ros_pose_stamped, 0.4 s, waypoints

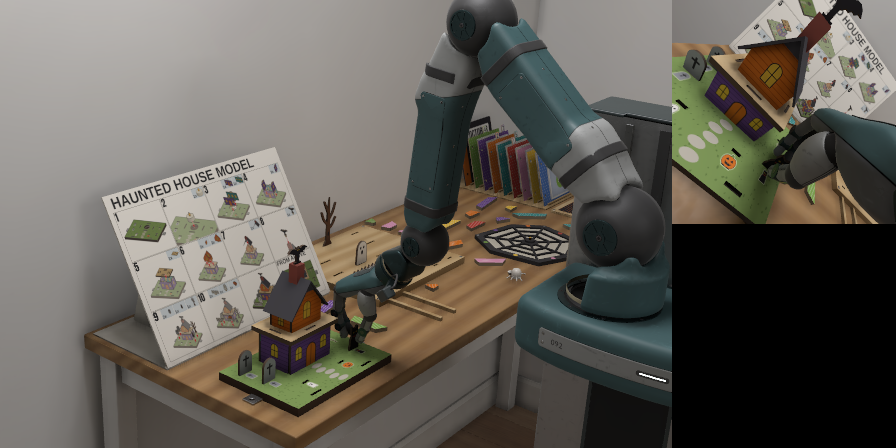R 41 -443 847, -6 -7 -100, 0 -100 7, 14, tips 15 33 125, 21 61 126, 4 61 125. Base. Camera 1296 473 1620, -74 -57 -35, -62 79 3
pose: {position: {x: 0.0410, y: -0.4428, z: 0.8467}, orientation: {x: 0.999, y: -0.002, z: -0.028, w: 0.036}}
gripper: {position: 0.0136}
thumb: {thumb_x: 0.0147, thumb_y: 0.0325, thumb_z: 0.1246}
index: {index_x: 0.0211, index_y: 0.0613, index_z: 0.1257}
middle: {middle_x: 0.0038, middle_y: 0.0610, middle_z: 0.1253}
base: {forward: 0.0000, left: 0.0000, turn_left: 0.000}

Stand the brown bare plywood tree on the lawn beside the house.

pose: {position: {x: 0.0410, y: -0.4431, z: 0.8690}, orientation: {x: 0.999, y: -0.002, z: -0.028, w: 0.036}}
gripper: {position: 0.0145}
thumb: {thumb_x: 0.0148, thumb_y: 0.0314, thumb_z: 0.1246}
index: {index_x: 0.0211, index_y: 0.0615, index_z: 0.1257}
middle: {middle_x: 0.0038, middle_y: 0.0616, middle_z: 0.1253}
